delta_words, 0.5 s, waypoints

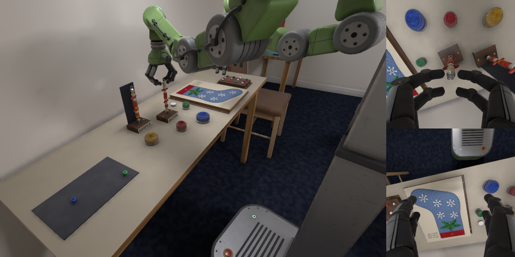R 167 289 948, 0 100 0, -67 0 -74, 126, tips 18 -74 147, 18 74 147, -18 74 147, -18 -74 147. L -144 327 857, 0 100 0, -84 0 -55, 21, tips 18 19 130, 18 -18 131, -18 -18 131, -18 18 131. Base. Camera 495, -1 55 83, 100 2 0

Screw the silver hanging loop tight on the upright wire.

R right 0 L left 5 near 6 ccw 22 close 11t500494501i500504499m500510500r500490500
